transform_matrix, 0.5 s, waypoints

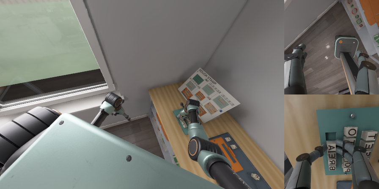R 555 -164 40, 1 -1 -100, 64 -77 1, 18, tips 0 -18 145, 12 17 147, -12 17 146. L 322 291 154, 0 0 -100, 0 -100 0, 126, tips 0 75 145, 12 -74 147, -12 -74 147. Base. Camera 120 29 844, 54 23 -81, 39 -92 0
right matrix: 0.766 0.643 0.011 0.555 0.643 -0.766 -0.008 -0.164 0.003 0.014 -1.000 0.040; gripper: 0.018; thumb: 0.000 -0.018 0.145; index: 0.012 0.017 0.147; middle: -0.012 0.017 0.146
left matrix: 1.000 0.000 -0.002 0.322 0.000 -1.000 -0.002 0.291 -0.002 0.002 -1.000 0.154; gripper: 0.126; thumb: 0.000 0.075 0.145; index: 0.012 -0.074 0.147; middle: -0.012 -0.074 0.147
base: 0.000 0.000 0.000

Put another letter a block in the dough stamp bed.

right matrix: 0.766 0.643 0.011 0.555 0.643 -0.766 -0.008 -0.164 0.003 0.013 -1.000 0.040; gripper: 0.028; thumb: 0.000 -0.023 0.145; index: 0.012 0.022 0.147; middle: -0.012 0.022 0.147
left matrix: 1.000 0.000 -0.001 0.322 0.000 -1.000 -0.002 0.290 -0.001 0.002 -1.000 0.154
